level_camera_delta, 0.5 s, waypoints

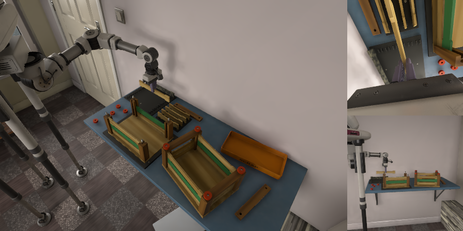R -115 740 970, 1 100 0, -65 1 -76, 7. Base. Camera 873, 0 70 71, 100 -1 0

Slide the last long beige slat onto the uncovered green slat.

R493442323500500500493
